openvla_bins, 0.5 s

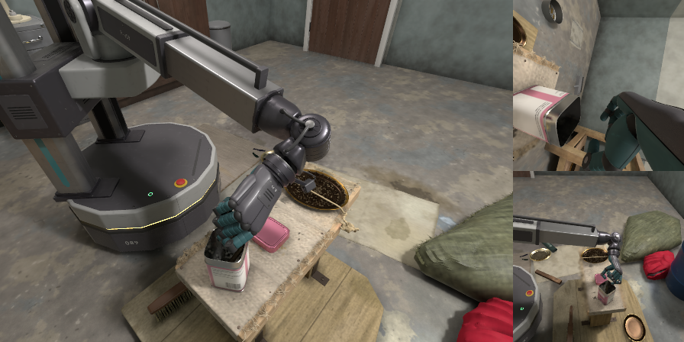R -69 101 482, -81 39 44, -10 64 -76, 17, tips 17 22 106, 17 73 105, 6 36 87, -9 31 78, -18 32 70. Camera 549, -2 -77 -64

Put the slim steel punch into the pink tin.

141 89 94 124 149 102 126 127 114 140 127 141 141 128 128 128 128 128 128 128 128 128
